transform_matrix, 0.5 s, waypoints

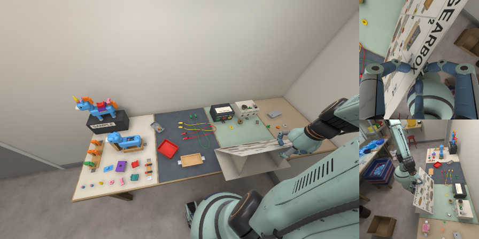R 180 -304 245, 3 -3 -100, -100 2 -3, 38, tips 0 -27 132, 24 13 133, -23 14 132. Base. Camera 45 196 748, 61 -11 -78, -18 -98 0
matrix: -0.026 -0.999 0.029 0.180 -0.999 0.025 -0.033 -0.304 0.032 -0.030 -0.999 0.245; gripper: 0.038; thumb: 0.000 -0.027 0.132; index: 0.024 0.013 0.133; middle: -0.023 0.014 0.132
base: 0.000 0.000 0.000

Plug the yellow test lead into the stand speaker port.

matrix: 0.061 -0.994 0.086 0.189 -0.990 -0.071 -0.125 -0.313 0.130 -0.078 -0.988 0.285; thumb: 0.000 -0.028 0.133; index: 0.023 0.013 0.133
